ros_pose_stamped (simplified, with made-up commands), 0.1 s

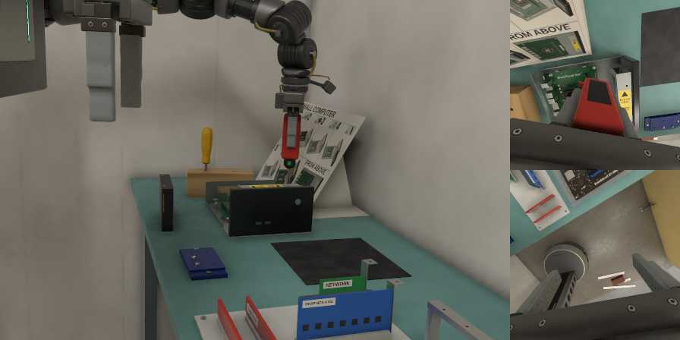R 426 -469 360, 0 0 -100, 0 -100 0, 110. L 675 295 207, -1 0 -100, -13 -99 0, 42. Base. Camera 539 -981 411, 4 98 -21, 100 -3 4
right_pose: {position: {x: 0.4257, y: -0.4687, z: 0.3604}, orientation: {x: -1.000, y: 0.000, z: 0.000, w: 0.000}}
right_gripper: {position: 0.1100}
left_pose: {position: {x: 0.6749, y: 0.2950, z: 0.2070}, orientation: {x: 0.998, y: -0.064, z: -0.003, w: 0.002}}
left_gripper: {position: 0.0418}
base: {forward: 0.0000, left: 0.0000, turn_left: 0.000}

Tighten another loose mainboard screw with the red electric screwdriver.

right_pose: {position: {x: 0.4251, y: -0.4687, z: 0.3605}, orientation: {x: -1.000, y: 0.000, z: 0.000, w: 0.000}}
left_pose: {position: {x: 0.6792, y: 0.2964, z: 0.1988}, orientation: {x: 0.997, y: -0.072, z: 0.001, w: 0.002}}
left_gripper: {position: 0.0318}
base: {forward: 0.0001, left: 0.0000, turn_left: 0.000}
